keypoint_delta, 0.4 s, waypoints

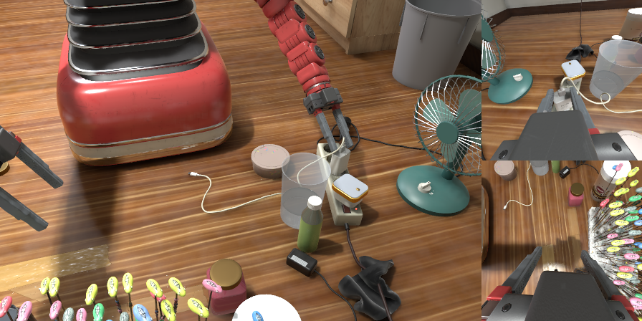R -311 467 443, 43 90 5, 7 2 -100, 80. L 243 594 750, 32 56 -77, -92 0 -39, 32. Camera 713, 0 65 76, 100 0 0

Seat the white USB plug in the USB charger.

R500500500 L498495507500500501500500501
